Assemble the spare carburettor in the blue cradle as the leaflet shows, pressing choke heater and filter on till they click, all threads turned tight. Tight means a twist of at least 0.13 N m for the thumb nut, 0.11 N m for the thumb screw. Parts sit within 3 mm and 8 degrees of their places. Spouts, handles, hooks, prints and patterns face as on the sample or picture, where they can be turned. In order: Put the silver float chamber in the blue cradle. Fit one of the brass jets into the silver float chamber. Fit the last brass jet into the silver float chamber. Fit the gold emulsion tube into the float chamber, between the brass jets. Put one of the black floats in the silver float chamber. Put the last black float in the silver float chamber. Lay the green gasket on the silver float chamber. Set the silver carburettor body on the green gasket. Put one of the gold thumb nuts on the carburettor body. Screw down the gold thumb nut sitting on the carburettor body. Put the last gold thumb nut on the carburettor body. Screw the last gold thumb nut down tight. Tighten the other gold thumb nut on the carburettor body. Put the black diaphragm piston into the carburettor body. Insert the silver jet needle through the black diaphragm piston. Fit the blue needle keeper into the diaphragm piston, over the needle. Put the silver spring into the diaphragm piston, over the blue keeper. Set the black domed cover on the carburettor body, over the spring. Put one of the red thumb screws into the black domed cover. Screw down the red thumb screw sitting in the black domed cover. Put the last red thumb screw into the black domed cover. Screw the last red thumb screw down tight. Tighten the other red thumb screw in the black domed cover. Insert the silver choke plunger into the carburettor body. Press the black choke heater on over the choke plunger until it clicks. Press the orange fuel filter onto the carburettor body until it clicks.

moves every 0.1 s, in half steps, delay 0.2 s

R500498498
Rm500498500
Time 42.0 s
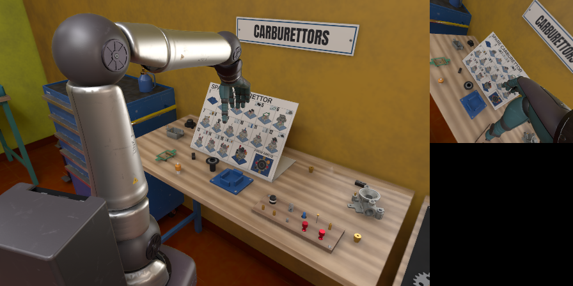C529 R509585454500600500529500596096t515488623i521606624m504606625r487607622l472604602e456520354

Ri498500500m500481499r500489501l500498501
Ri496500500m500456485r500458494l502476507
R502500498i495500500m502445462r502437467l506446496
Rm502460457r503451448l507440468
Ri498500500m502484470l505463455
Rm501496487l501490465
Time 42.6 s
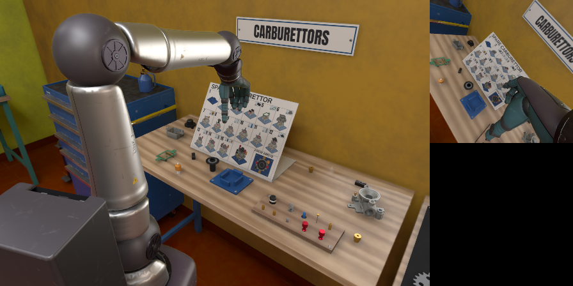C529 R509585454500600500529500596073t515488623i516604624m505547590r489543590l477549597e456520354

Rm500499494l500500486
Rm500500496r500500495l500501494
Rm500500497
R500500498
Re500492500
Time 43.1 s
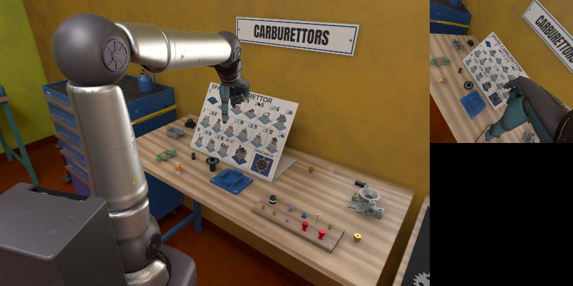C529 R509585454500600500529500596072t515488623i515606624m506544575r490540567l478539560e456520354

hold
Re501480504
Re501478504
Re503472505
Re503470505
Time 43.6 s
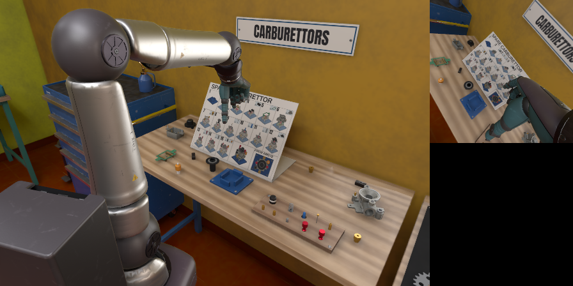C529 R509585454500600500529500596072t515488623i515606624m506543574r490540566l479539560e457517354

Re504468507
Re504464509
R500502498e504460511
Re504458511
Re505456513
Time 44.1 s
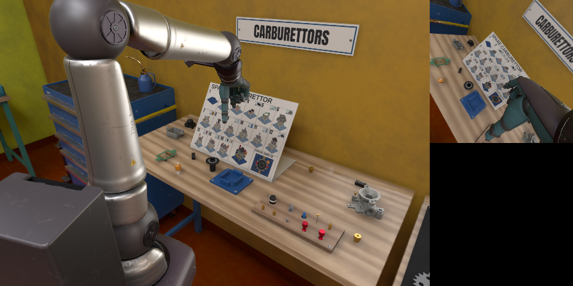C529 R509585454500600500529500596072t515488623i515606624m506543574r490540566l479539560e457510356

Re507454515
Re508452517
Re508452519
Re508452519
Re511452520
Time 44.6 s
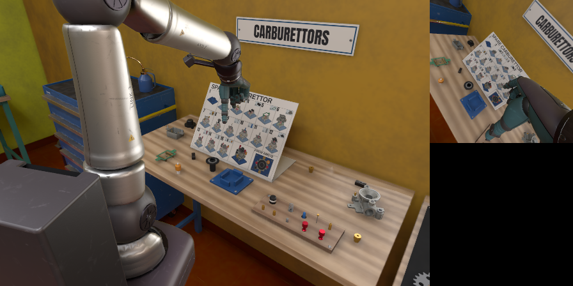C529 R509586454500600500529500596072t515488623i515606624m506543574r490540566l479539560e459499360

Re513452522
Re513452522
Re513454524
Re513454524
Re515454523
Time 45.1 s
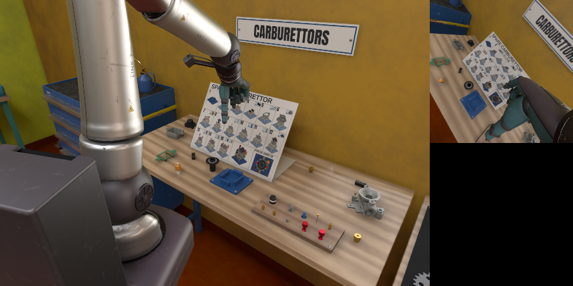C529 R509585454500600500529500596072t515488623i515606624m506543574r490540566l479539560e461489364

Re518456525
Re520456524
Re522456524
Re525458523
Re529460522
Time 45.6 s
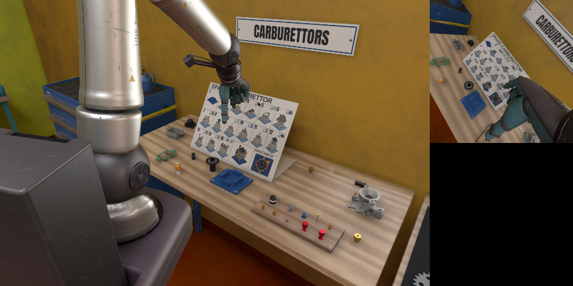C529 R509586454500600500529500596072t515488623i515606624m506543574r490540566l479539560e465479370

Re531460520
Re535462519
Re540464516
R501498496e546466513
Re545470509
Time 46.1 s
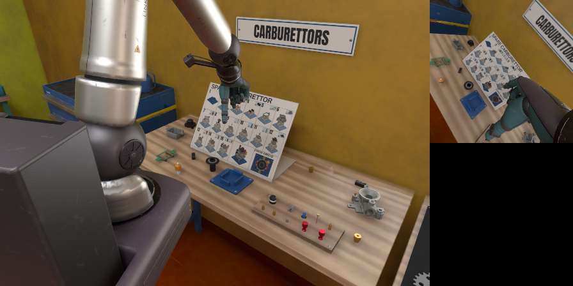C529 R509586454500600500529500596072t515488623i515606624m506543574r490540566l479539560e473470375

Re540476506
Re535484503
R500496498e531488500
Re526490498
hold
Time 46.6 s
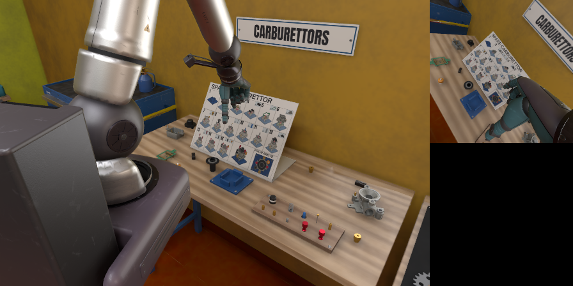C529 R509586454500600500529500596072t515488623i515606624m506543574r490540566l479539560e480466376

Re516494499
hold
hold
hold
hold
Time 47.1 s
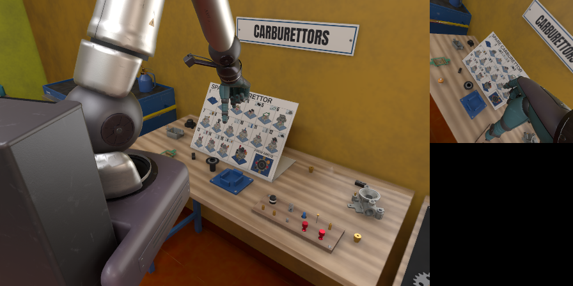C529 R509585454500600500529500596072t515488623i515606624m506543574r490540566l479539560e485464376

B501501498
B507506492
B516513483
B527521472
B536528463
B543533455
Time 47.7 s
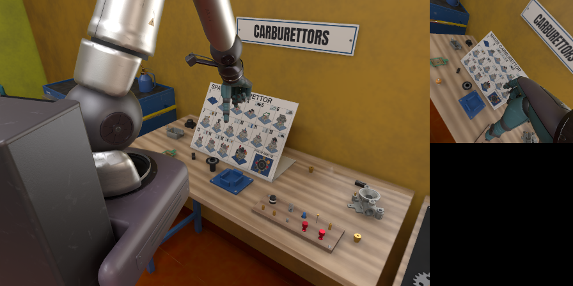C529 R511585456500600500533500595072t515488623i515606624m506543574r490540566l479539560e484464381

B548536449
B551538445
B552539444
B551539446
B549537449
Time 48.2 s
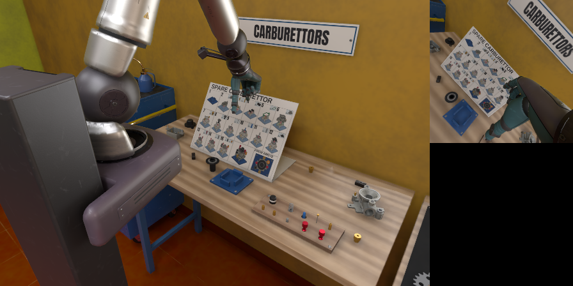C529 R521585472500600500547500588072t515488623i515606624m506543574r490540566l479539560e482464400

B544533453
B537528460
B529522468
B520516478
B510508489
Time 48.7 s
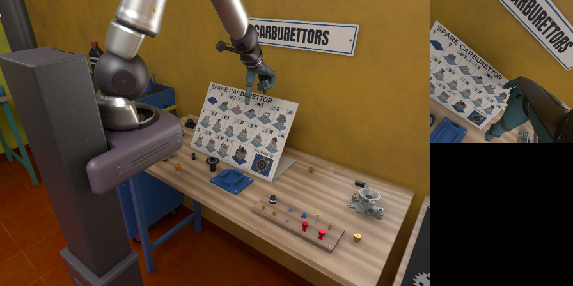C529 R536585488500600500563500577072t515488623i515606624m506543574r490540566l479539560e483464425

hold
hold
hold
hold
hold
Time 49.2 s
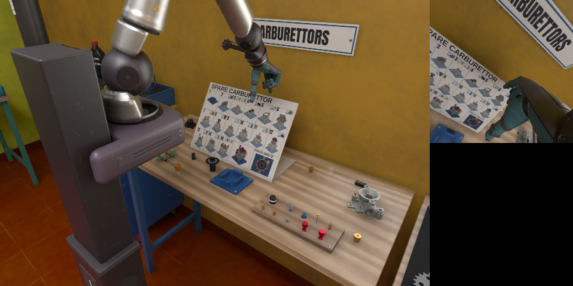C529 R538585489500600500566500575072t515488623i515606624m506543574r490540566l479539560e484464428

hold
hold
R496498499t500501500i500499500
R486496509t500512501i500489501
R468494523t500512501i500487501
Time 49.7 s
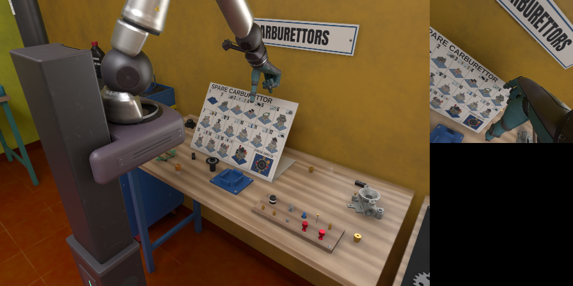C529 R538585490500600500566500576072t515488623i515605624m506543574r490540566l479539560e484464428

R444502545500498500500t500507502i500492502
R424512564t501523501i501478501m500500498r500501498l500500498
R408524575500496500500t500506500i500494500m500500499r500500499l501500500
R403530580t501521498i501479498m500500498r500500498l500500499
R401532581t499493499i499508499m500500501r500500501l500500501e511518551
